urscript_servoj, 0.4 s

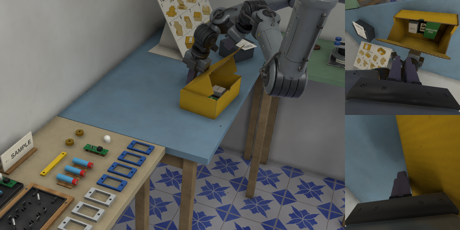R joints 32 14 -48 50 -33 -47 -18, 554 -156 64, 25 -1 -97, -97 2 -25, 0. L joints 6 -2 -58 96 19 -64 32, 405 -159 258, 48 -38 -79, 22 92 -32, 14. Torso joints 725. Base. Camera -173 1222 913, 42 -73 -54, -85 -52 4
servoj([0.5570, 0.2368, -0.8455, 0.8680, -0.5674, -0.8233, -0.3151]) # right
rq_move(255) # right
servoj([0.1111, -0.0336, -1.0051, 1.6728, 0.3243, -1.1117, 0.5594]) # left
rq_move(218) # left
set_torso([0.725])
set_base([0.000, 0.000, 0.0000])

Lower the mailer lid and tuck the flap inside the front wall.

servoj([0.5581, 0.2558, -0.8540, 0.8724, -0.5774, -0.7884, -0.3444]) # right
servoj([0.0704, -0.0247, -1.1145, 1.5392, 0.4416, -0.9468, 0.6020]) # left
